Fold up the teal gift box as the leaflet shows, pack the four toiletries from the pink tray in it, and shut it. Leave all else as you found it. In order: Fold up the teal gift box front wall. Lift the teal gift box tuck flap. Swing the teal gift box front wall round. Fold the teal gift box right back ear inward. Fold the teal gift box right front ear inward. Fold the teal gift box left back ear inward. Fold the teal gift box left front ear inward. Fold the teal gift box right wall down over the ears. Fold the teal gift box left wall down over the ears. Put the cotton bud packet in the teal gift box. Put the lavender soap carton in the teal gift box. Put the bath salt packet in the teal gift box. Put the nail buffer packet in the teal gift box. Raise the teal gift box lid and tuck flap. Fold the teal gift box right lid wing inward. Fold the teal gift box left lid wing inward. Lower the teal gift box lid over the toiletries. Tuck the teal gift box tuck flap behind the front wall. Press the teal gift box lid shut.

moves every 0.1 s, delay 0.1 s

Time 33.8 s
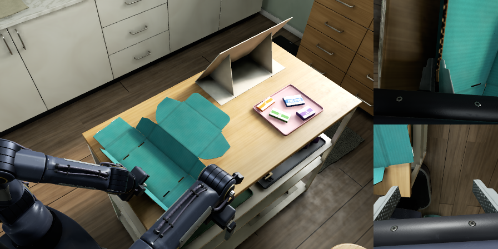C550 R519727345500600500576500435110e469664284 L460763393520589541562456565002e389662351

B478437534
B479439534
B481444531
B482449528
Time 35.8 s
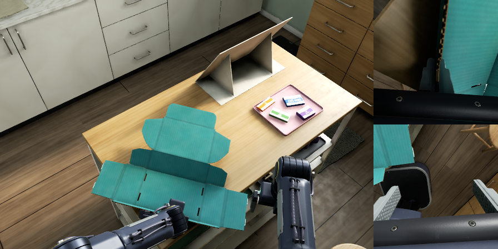C550 R564727359500600500599500484110e553664282 L490763369495589545520457588002e450662298

B508453548
B505464537
B503476525
B502488512
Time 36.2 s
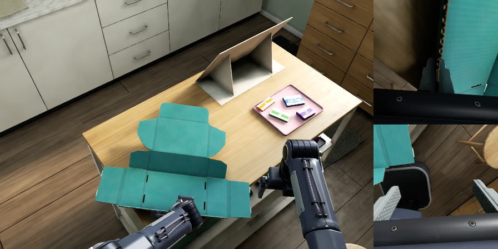C550 R569727370500600500600500495110e568664292 L494763372491589544510457590002e463662296

hold
hold
hold
hold
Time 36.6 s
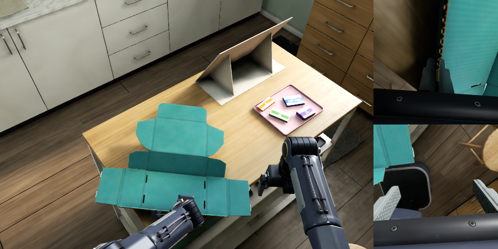C550 R569727371500600500600500496110e568664293 L494763372490589544509457590002e464662296

hold
hold
L498502499494500498500
L498504498487499497500
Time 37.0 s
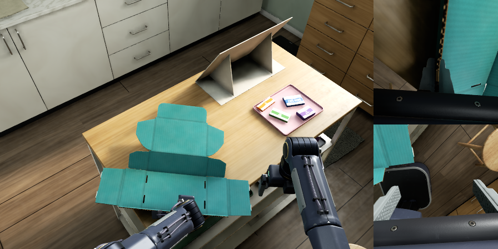C550 R569727371500600500600500496110e568664293 L494763372491590542508459591002e463662298

L497505498484499497500
L497505497485499497500
L497504497485499497500
L497504497484499497500
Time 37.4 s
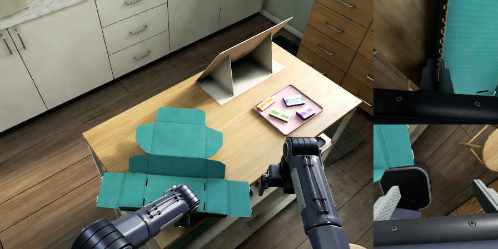C550 R569727371500600500600500496110e568664293 L493766371496598520505480598002e457662309

L497504497484499497500
L497504497485499497540
L498502498491499498540
L499500499497499500540
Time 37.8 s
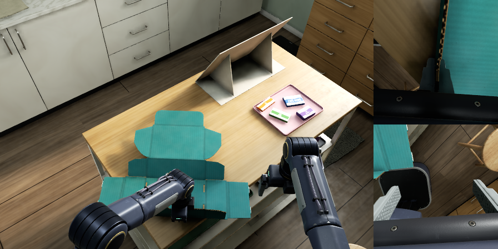C550 R569727371500600500600500496110e568664292 L493767371500600501504499600003e454664318

L500500498500500500540
L499500499500500499540
L499499499500500499537
hold
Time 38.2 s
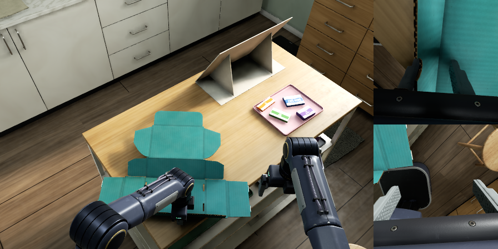C550 R569727371500600500600500496110e568664292 L493767370500600500504500600050e454664318

L499499499
hold
hold
hold
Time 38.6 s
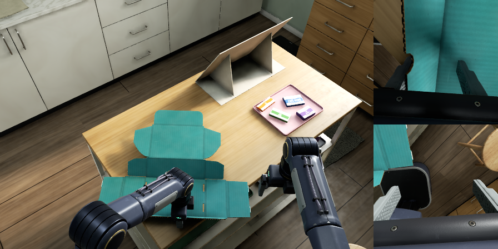C550 R569727371500600500600500496110e568664293 L493767370500600500504500600064e454664318

hold
hold
hold
L499501499
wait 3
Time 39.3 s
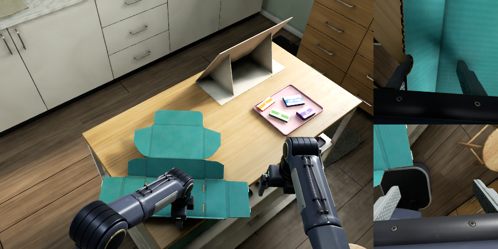C550 R569727371500600500600500496110e568664293 L493767370500600500504500600064e454664318

R492507517500500501500 L499477499
R485515535500500502500 L498455500
R482519543500500502500 L497451502500501500500
R483518542500500502500 L494461502500504501505
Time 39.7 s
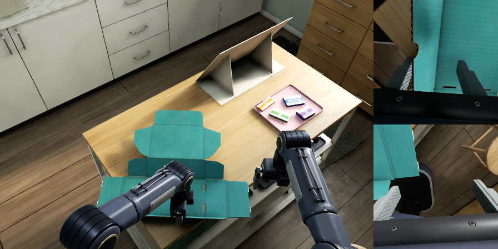C550 R565733383498600500600502496110e573669305 L492753371501600500504500600064e449662314

R483518541501500502500 L489474504500510501500
R483518542501500503500 L485486506500515500509
R482518543 L482494508499518500500
R482519543501500502500 L481498509499519500506
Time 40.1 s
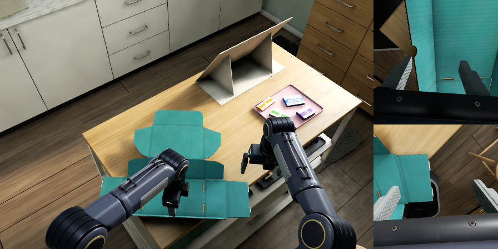C550 R558740401494600500600506496110e573678324 L487746373500600500524500597073e443661314

R482519543501500503500 L480499509500519500500
R483518543 L481498508500519500504
R483517542501500502500 L481498508500519501500
R483517539501500502500 L481498509500518501504
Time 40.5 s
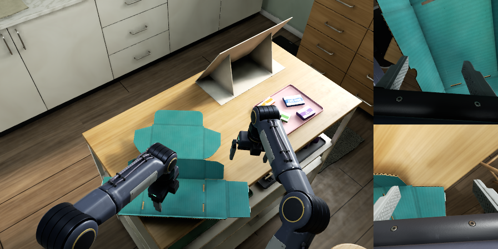C550 R550749420490600500599510496110e567690342 L479745378499600499550501586081e438661316

R490511523 L481498509500518500500
R496503508 L481498509500519500504
L481499508500519500500
L482500508500519500504
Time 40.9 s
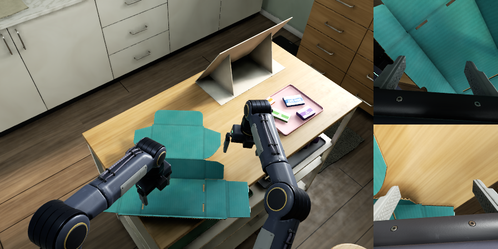C550 R548752427490599500599510496110e563695348 L471745382499600500572501569089e434661318

L484504509500518500500
L486508509500518501504
L487511508500518501500
L488513508500519500505
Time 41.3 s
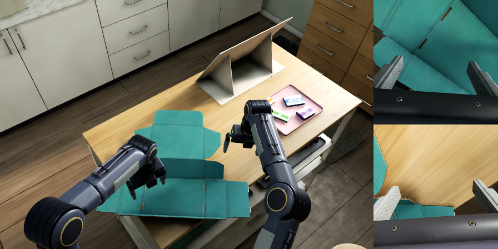C550 R548752427490599501599510496110e563695348 L465748386498600500588502547097e431663321

L489515508500519500500
L489515508500518500504
L488514508500518500500
L488514508500519500504
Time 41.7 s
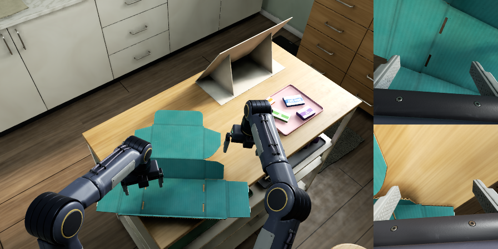C550 R548752427490599501599510496110e563695348 L460754389498600500597502524106e430664324

L490515507500518501500
L491516506500517501500
L494518504500511500500
L496521502500505500500
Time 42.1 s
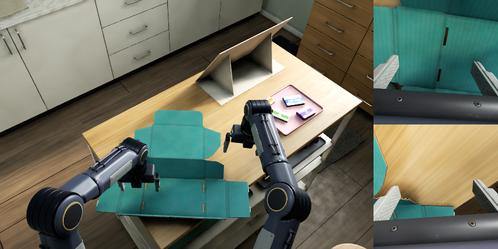C550 R548752427490599501599510496110e563695348 L456762393497600500600502497110e428667329

L498523500
L499522499
L499513499
hold
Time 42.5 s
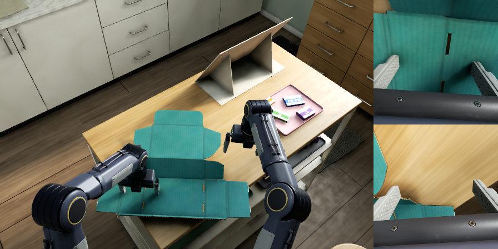C550 R548751426490599501599510496110e563695348 L456769393499600500600501496110e429669332

L499507499
hold
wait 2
R500499500
hold
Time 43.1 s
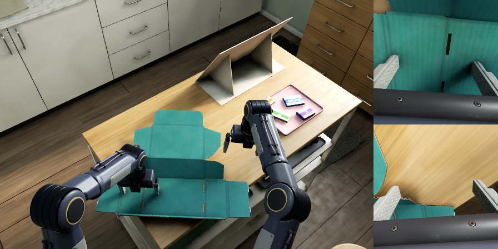C550 R548752427490599501599510496110e563696348 L456769393500600500600500496109e428669332

R500499500
hold
hold
R498513497
R495527496e510506499
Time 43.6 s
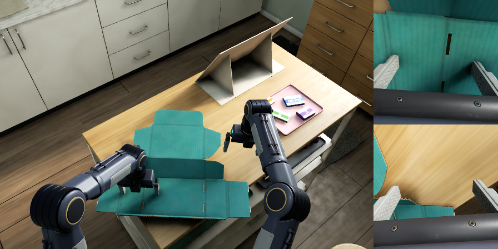C550 R547754426490599501599510496110e563696348 L456769393500600500600500496109e428669332

R494533495500499501500
R494529494
R495516486501500501500
R495501478503500502500
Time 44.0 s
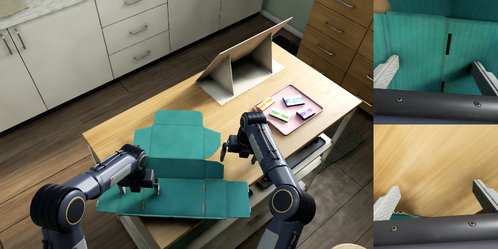C550 R545766423489599501599511497110e568697347 L456769393500600500600500496109e428669332

R494492473507500505500
R492491471510500508500
R487494468511498507500
R483495469512498503500
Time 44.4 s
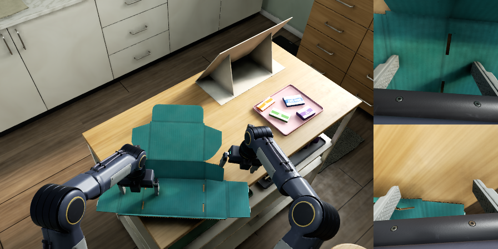C550 R542762412479597514598521499109e576685331 L456769393500600500600500496109e428669332

R476496473508500496500
R471499479502501490500
R465502489498502486500
R465507499495503485500
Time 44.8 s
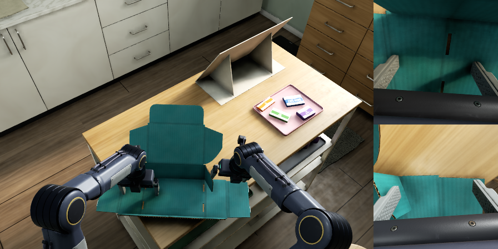C550 R531759402488597521599513499109e571676324 L456769393500600501600500496109e428669333

R468512509494502487500
R470511516496501491500e475514534
R476506515497501496500
R481505509497500499500
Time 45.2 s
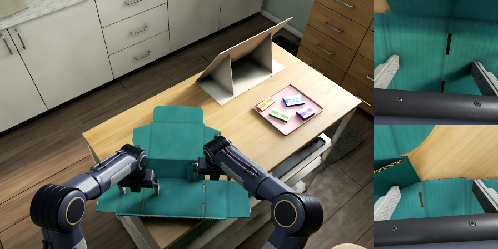C550 R518763407500599515600501496110e560681337 L456769393500600500600500496109e428669332

R489499485497500500500
R497493460496500500500
R506488450494500500500
R516486451492500501500
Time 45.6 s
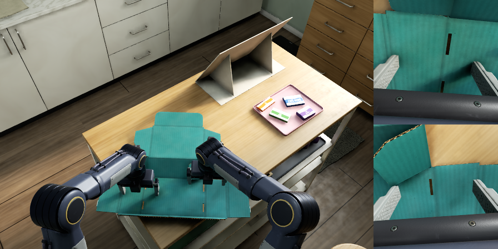C550 R517761395500600509600500497110e561676331 L456769393500600500600500496109e428669332

R527484458493500502500
R534482464495500503500
R538482466497500504500
R537483466498500504500
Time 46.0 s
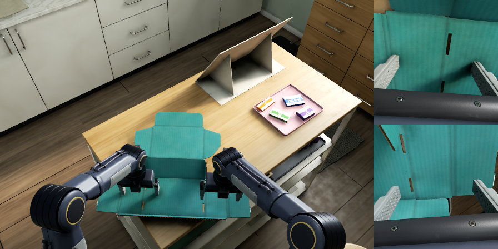C550 R530754379496600502600504496110e568669313 L456769393500600500600500496109e428669333

R534485463498500505500
R530489460499500505500
R524496456500500505500
R516503457500500505500
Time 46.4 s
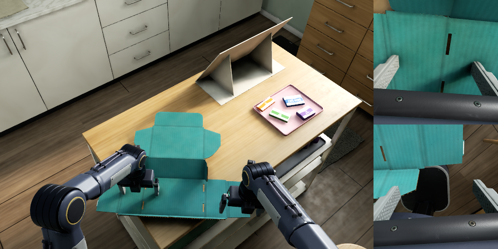C550 R543750362488599501599512496110e566663291 L456769393500600500600500496109e428669333

R508504473
R502502490
R500500499
hold
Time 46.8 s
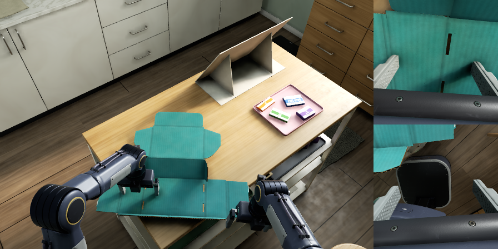C550 R545751355486599501599514496110e563661284 L456769393500600500600500496109e428669333

hold
hold
R497511500
R495523500
R494528501
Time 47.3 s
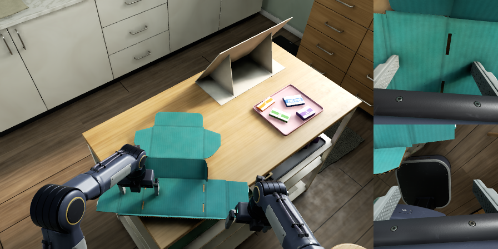C550 R544756355486599501599514496110e565662287 L456769393500600500600500496109e428669333

R495525503
R495514513
R495501525500500501500
R494494535500500502500e514512529
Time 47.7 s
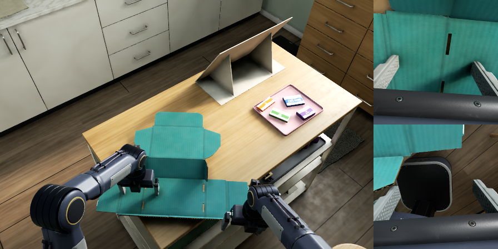C550 R542763359486599500599514496110e568663293 L456769393500600500600500496109e428669333

R491493538
R485496536500500495500
R478500530500500489500
R469503519500500489500
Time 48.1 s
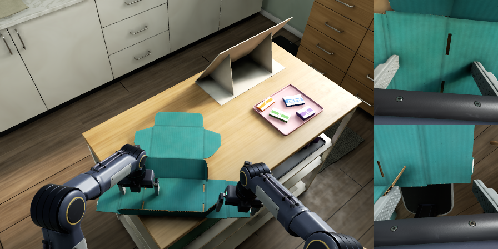C550 R536760376491600500600509496109e571670311 L456769393500600500600500496109e428669333

R462507505500500492500
R460506494500500494500
R464503487
R469502483500500498500
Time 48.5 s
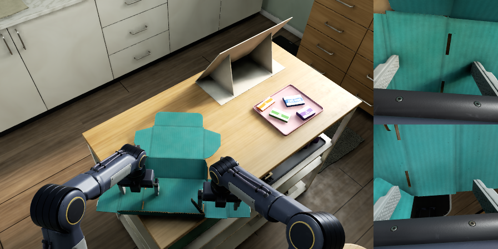C550 R521763375499600500600501496110e565671320 L456769393500600500600500496109e428669332

R477502488
R488501510
R499501533
R505506539500500499500e498518529
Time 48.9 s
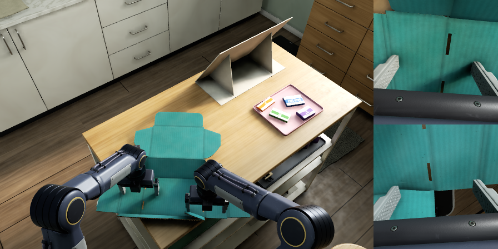C550 R515763379500600500600500496110e561673325 L456769393500600500600500496109e428669333

R506511532500500498500 L499503499
R505516521 L497487498
R502517509 L494469499
R501511502 L487460505501500500500
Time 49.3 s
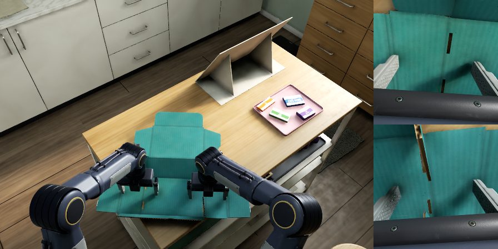C550 R516769389502600499600498496109e561678334 L455763393498600500600502496110e427667330

R501507500501500499500 L480466514500500498500
R501506500500500498500 L472475523499499497500
L468481529500500497500
L469487533500500497500
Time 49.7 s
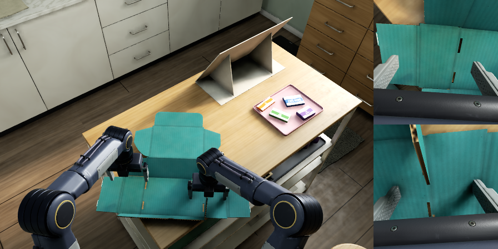C550 R516769389500600500600500497109e561678334 L444751402502600500600498496110e422668330

L472492536500500497500
L475499540500500498500
L477503543500500498500
L478506545500500498500
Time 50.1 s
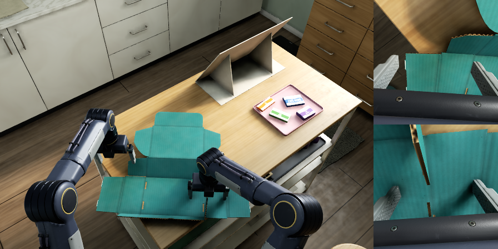C550 R516769389500600500600500497109e561678334 L433750419506600499600494496110e421678343

L480505541501500498500
L487504526
L496501509
hold
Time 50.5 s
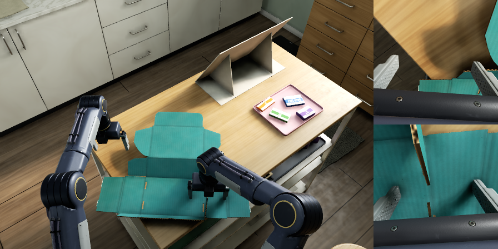C550 R516769389500600500600500497109e561678333 L427752430508600499600492496110e421688353

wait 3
L500499499
hold
hold
L503513499
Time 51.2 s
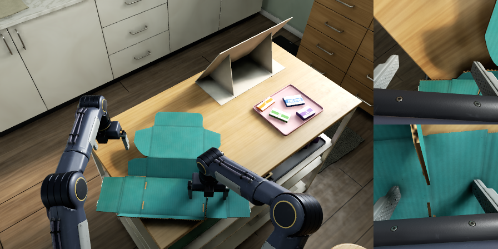C550 R516769389500600500600500497109e561678334 L427752430508600500600492496110e421688352

L505528499
L505535499
L505532497500500499500
L504517488501500498500
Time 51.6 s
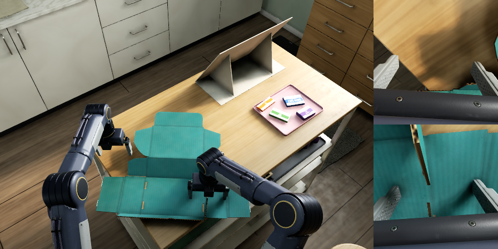C550 R516769389500600500600500497109e561678334 L429765430508600499600492496110e421690354

L503501478503500496500
L504491472506500493500
L505490471509501490500
L510493467510502491500
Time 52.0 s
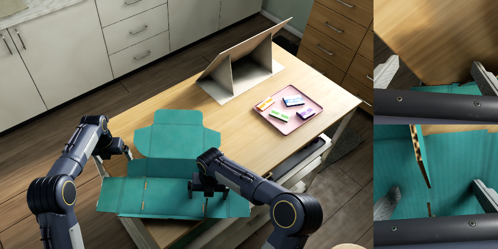C550 R516769389500600500600500497109e561678334 L431763420519598509598482495110e414678342

L514496468511502495500
L521495471509500502500
L527498475504499509500
L534502485499498514500
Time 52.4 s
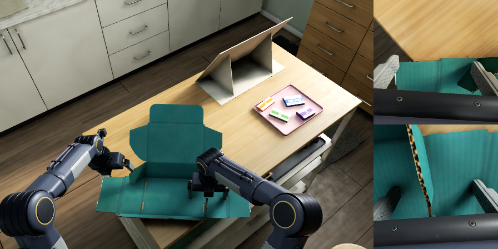C550 R516769389500600500600500497109e561678334 L438760408519596520598482493109e413669328

L537506495496497516500
L535513506496498514500
L533516512496499510500
L526508513498499505500
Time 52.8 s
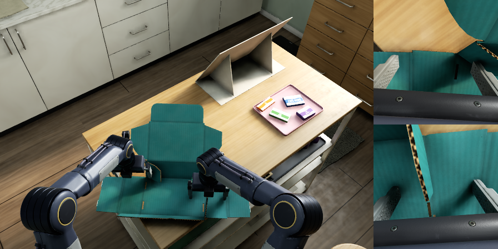C550 R516769389500600500600500497109e561678334 L453763409503599515600498495110e427670334

L519505507498499502500
L509499484497500501500
L501492460495500500500
L489487450493500500500
